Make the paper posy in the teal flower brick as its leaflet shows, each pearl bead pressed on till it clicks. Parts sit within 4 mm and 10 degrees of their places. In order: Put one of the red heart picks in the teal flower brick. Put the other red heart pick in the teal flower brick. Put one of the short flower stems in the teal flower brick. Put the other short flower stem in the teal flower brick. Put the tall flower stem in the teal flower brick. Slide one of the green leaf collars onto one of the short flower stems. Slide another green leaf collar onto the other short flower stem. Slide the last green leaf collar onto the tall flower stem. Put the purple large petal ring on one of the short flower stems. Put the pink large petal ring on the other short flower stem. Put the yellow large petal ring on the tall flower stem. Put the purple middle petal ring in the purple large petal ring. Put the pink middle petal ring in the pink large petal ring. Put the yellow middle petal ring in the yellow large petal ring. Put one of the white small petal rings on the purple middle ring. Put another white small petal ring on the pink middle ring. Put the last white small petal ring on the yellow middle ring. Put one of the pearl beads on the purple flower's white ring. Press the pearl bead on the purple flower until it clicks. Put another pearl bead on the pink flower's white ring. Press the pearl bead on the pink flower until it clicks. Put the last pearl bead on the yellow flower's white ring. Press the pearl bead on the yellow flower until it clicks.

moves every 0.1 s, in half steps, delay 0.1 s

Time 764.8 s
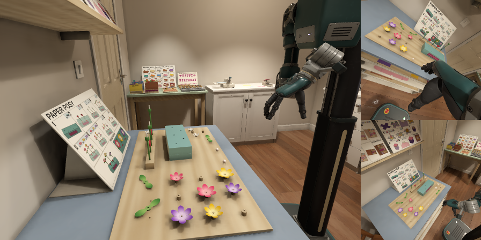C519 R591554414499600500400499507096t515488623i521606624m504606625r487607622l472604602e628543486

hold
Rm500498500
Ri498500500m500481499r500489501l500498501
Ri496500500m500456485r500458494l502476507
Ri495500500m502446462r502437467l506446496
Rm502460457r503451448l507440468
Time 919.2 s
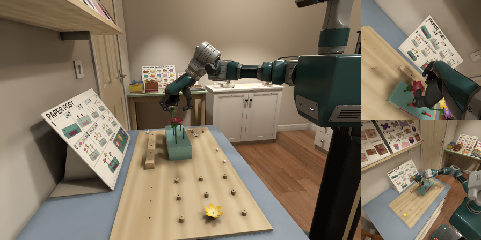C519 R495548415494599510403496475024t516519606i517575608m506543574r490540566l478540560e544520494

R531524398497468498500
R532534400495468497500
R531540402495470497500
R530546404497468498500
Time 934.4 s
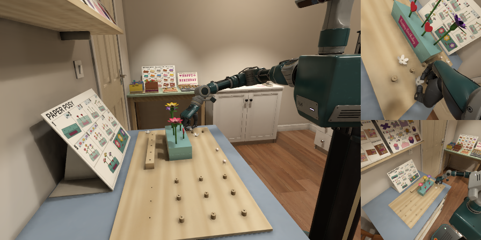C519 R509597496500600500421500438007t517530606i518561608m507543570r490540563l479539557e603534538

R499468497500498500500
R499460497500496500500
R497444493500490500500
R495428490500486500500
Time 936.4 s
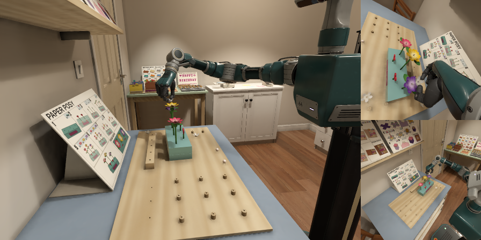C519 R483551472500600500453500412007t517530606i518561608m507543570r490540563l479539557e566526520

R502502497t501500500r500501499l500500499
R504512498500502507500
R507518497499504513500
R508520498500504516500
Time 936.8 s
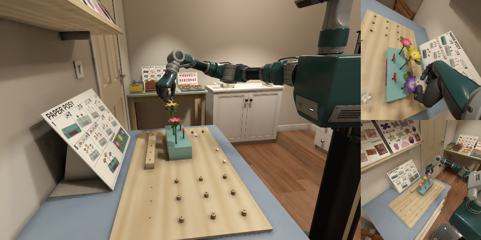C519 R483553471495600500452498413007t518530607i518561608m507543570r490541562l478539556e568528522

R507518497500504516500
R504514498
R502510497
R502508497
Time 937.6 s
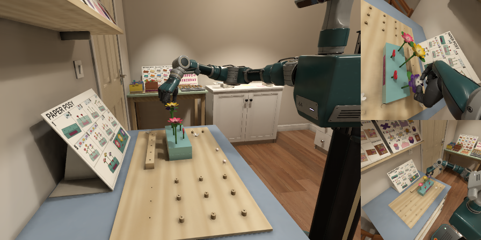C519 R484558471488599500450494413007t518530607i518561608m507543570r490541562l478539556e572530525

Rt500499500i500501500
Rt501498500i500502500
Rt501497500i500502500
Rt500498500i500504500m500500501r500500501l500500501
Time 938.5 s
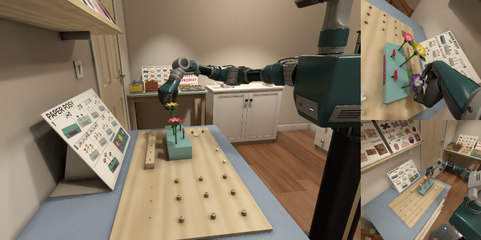C519 R484559471488599500450494413012t517528606i518566608m507543574r490540566l479539559e572531525

Rr500499501
hold
R502496497
R504484498
R511468497502498501500t499497500i499503500
R532458501500494500500t499495500i499505500
R556458504499488497500
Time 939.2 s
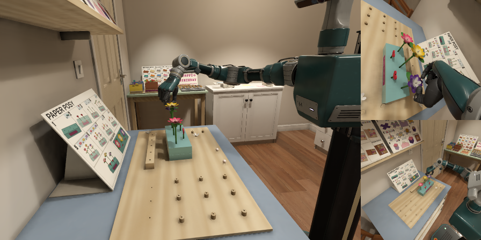C519 R485554471488599500451494413014t517526606i517567608m507543574r490540566l479539559e573529526

R579474508500484496500
R593498509500482496500
R591534508501480494500e560502532
R578564507501480494500
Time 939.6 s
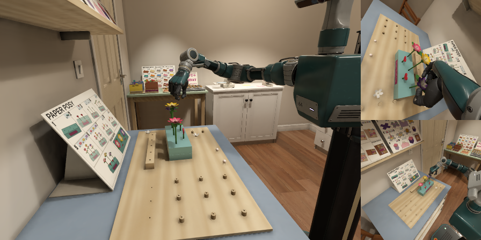C519 R499550473490599499460495408019t517523606i517571608m507543574r490540566l479539559e581528530

R558586505500482493500
R543596502500482493500
R531600500501480494500
R522600499503480495500
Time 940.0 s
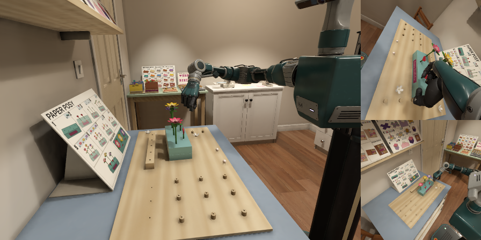C519 R513570475495600499475497403019t517523606i517571608m507543574r490540566l479539559e591533535

R514590499501480494500
R510576499500482496500
R507558497502484497500
R505542499502488497500e488508493
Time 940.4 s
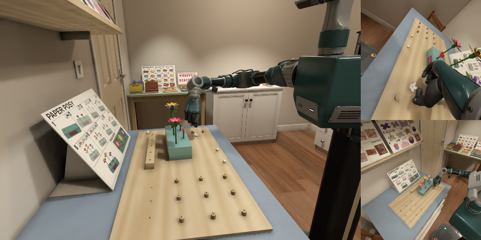C519 R516586475499600499487499401019t517523606i517571608m507543574r490540566l479539559e590538533

R503520499
R501504498502498501500
hold
hold
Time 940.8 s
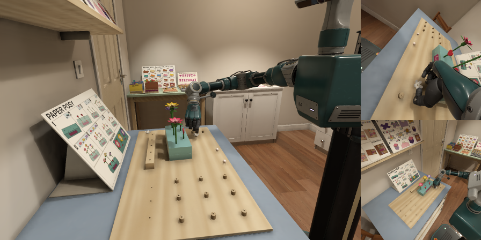C519 R516592475500600500493500400019t517523606i517571608m507543574r490540566l479539559e589539532

hold
hold
R503510499
R503520499498500499500
R503524499
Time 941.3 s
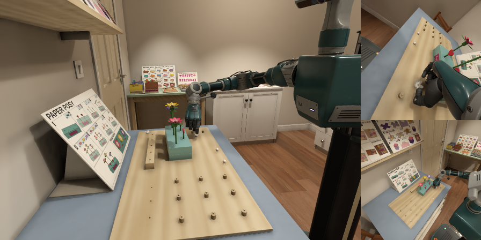C519 R516594475500600500493500400019t517523606i517571608m507543574r490540566l479539559e589540532

R501518498
R501512498
R501508498
R503504499
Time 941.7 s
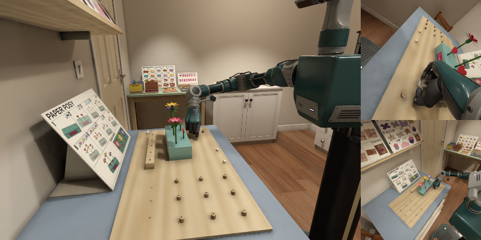C519 R516597475500600499493500400019t517523606i517571608m507543574r490540566l479539559e588541532

hold
hold
Rt500503500i500497500
Rt501505500i501495500
hold
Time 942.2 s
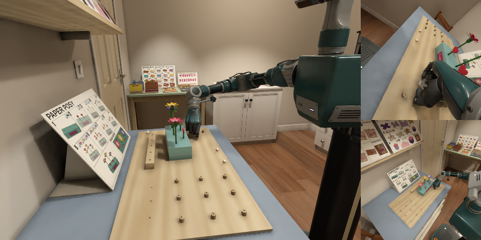C519 R516598475500600499493500400018t517523606i517570608m507543574r490540566l479539559e589541532

Ri501495500
Rt500502500i500495500
Ri500495500
Rt500503500i500495500
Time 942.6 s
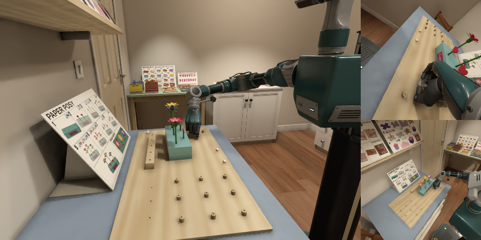C519 R516598475500600500493500400009t517529606i518563608m507543574r490540566l479539559e589541532

Rt500503500i500495500
R501500498t500499500i500499500
Rt500500499i500499499m500500498r500500499l500500499
Rt500501499r500501498l500500498
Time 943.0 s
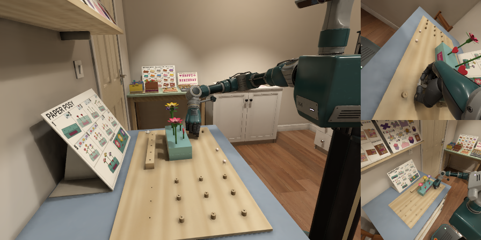C519 R516597475500600499493500400008t517529607i518560608m507543574r490540566l479539559e589541532

Rm500500497
Rr500500498l500500498
hold
hold
R502490497
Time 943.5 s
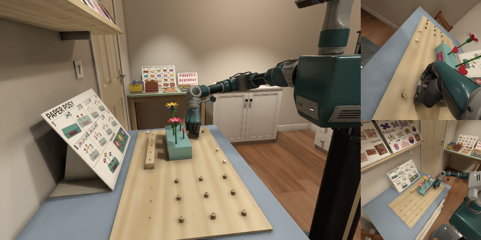C519 R516598475500600500493500400007t517529606i518561608m507543571r491540563l479539557e589541532

R502478497
R501466498500504500500
R499460497500508500500
R499444495502518501500
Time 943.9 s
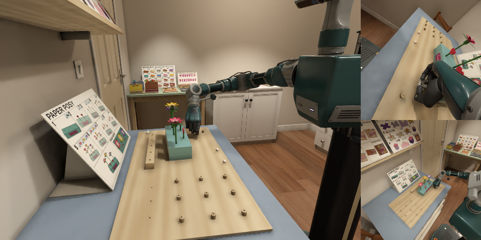C519 R516594475500600499492500400007t517529606i518561608m507543571r491540563l479539557e589540532

R499428490502526501500
R496410484500530500500
R491400476500532500500
R486400468500532500500e490468501
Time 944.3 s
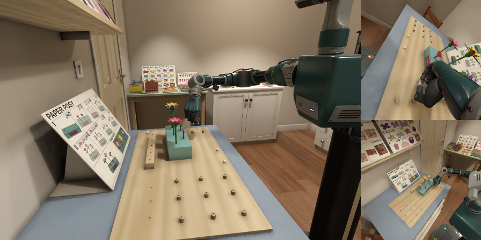C519 R515577473500600500472500404007t517529606i518561608m507543571r491540563l479539557e591534534

R482402461500532500500
R479408450500534500500
R473414440500534500500
R468424429500532500500
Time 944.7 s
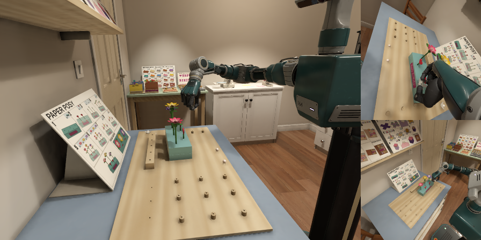C519 R511557464500600500450500414007t517529606i518561608m507543571r491540563l479539557e583528532

R464438420500532500500
R459454412500534500500
R458468407500534500500e426476448
R458486407502534501500
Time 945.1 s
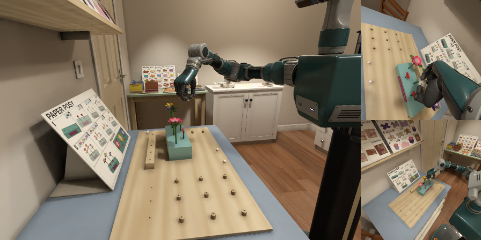C519 R502545447500600500431500428007t517529606i518561608m507543571r491540563l479539557e567523522

R459502410501532503500
R466518421499532502500
R473528437500532500500
R483532459500526500500
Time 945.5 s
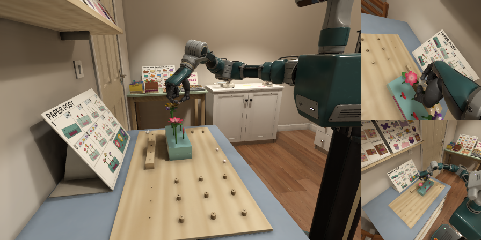C519 R495545431500600500417500444007t517529606i518561608m507543571r491540563l479539557e557522512

R490528473501518503500
R498516487501510503500
R501506494
hold
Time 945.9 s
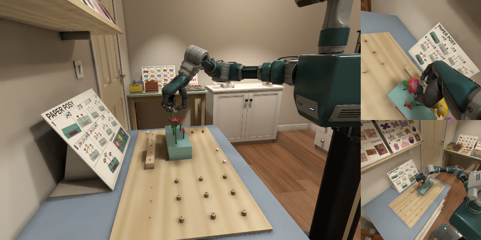C519 R492551425500600500410500456007t517529606i518561608m507543571r491540563l479539557e553523507

hold
R501514498491508499500
R501528498484514500500
R503528499488510500500
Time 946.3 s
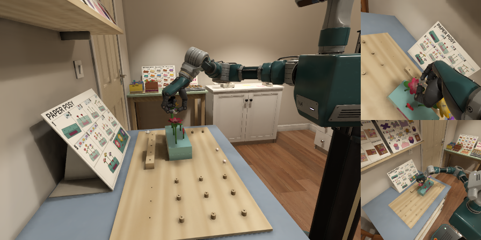C519 R492554425500600494408498461007t517529606i518561608m507543571r491540563l479539557e554526508

R504518498496504500500e504504505
R502512497e502500504
R501510498
R501510498
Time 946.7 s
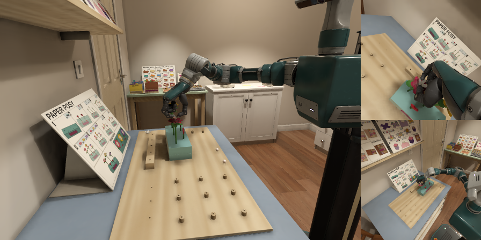C519 R492557425500600492407497463007t517529606i518561608m507543571r491540563l479539557e554527509

R501510498
Ri500499500
Rt500499500i500501500
Rt500498500i500502500
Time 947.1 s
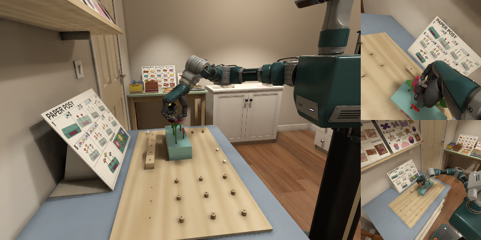C519 R492558425500600492407497463008t517529606i518561608m507543571r491540563l479539557e555528509

Rt500497500i500503500
Ri499505500m500500501r500500501l500500501
Rt500499500m500500502r500500502l500500502
Rm500500503
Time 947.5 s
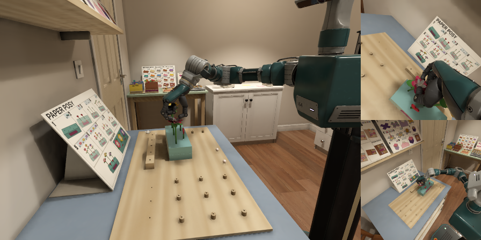C519 R492558425500600492407497463013t517527606i517566608m507543572r491540564l479539558e555528509

Rt500501500r500500502
Rl500500501
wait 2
R503484499
R502466501t500497500i500503499
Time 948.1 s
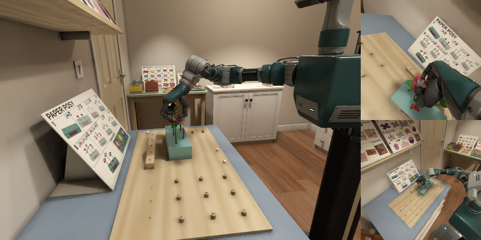C519 R492558425500600492407497463013t517527606i517567608m507543574r491540566l478539559e555528509

R493446512502498501500t500496500i500504499
R485436526503494502500i500503500
R470438550504492500500
R459448569504490500500
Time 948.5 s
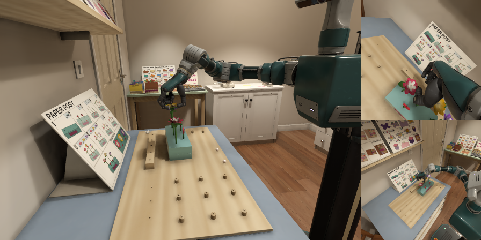C519 R488546431500600494409497460018t517524606i517570608m507543574r491540566l478539559e555522510

R449464581506488501500
R447480585505488503500
R447496587505488503500e511498513
R447510587505488503500e508502510
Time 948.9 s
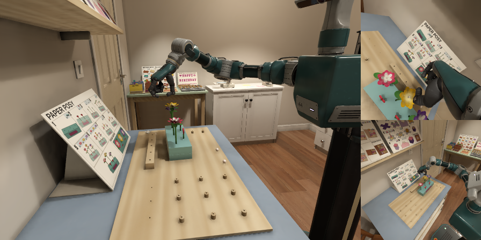C519 R478541447499600497412498453018t517523606i517570608m507543574r491540566l478539559e557521512

R448522586505490503500
R449534584507490504500
R451544581507488504500
R455554575507488504500
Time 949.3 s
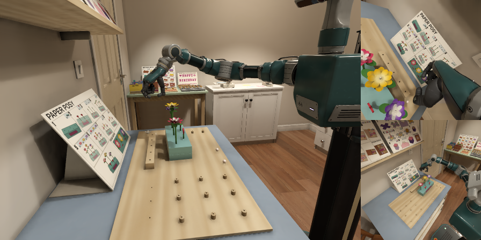C519 R465547468497600502417498445018t517523606i517570608m507543574r491540566l478539559e558523513

R459566569505490503500
R463574562505490503500
R468582553507488504500
R472588546507488504500
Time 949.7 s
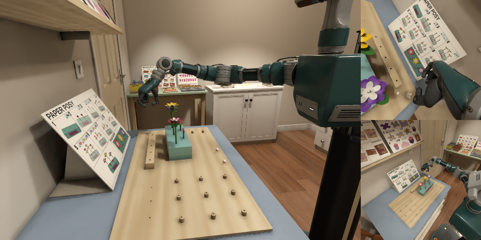C519 R456563482495600505422499438018t517523606i517570608m507543574r491540566l478539559e556529510

R479592539507490504500
R484592530504490505500e487532478
R489584522504488505500
R493572515506490506500
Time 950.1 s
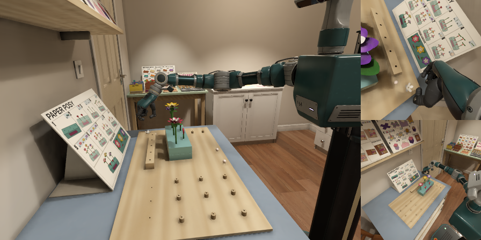C519 R452583490492599508427500432018t517523606i517570608m507543574r491540566l478539559e553536506

R497556505505492503500
R501542503503494502500
R501522498
hold
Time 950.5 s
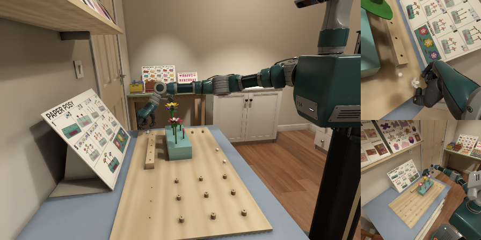C519 R451593491490599510430500428018t517523606i517570608m507543574r491540566l478539559e552541503

hold
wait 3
R503496499
hold
R504496498
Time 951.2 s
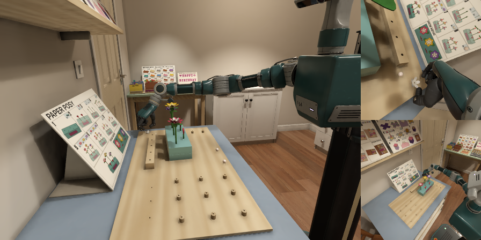C519 R451592491490599510430500428018t517523606i517570608m507543574r491540566l478539559e552540503

hold
hold
R503508499
R503518499
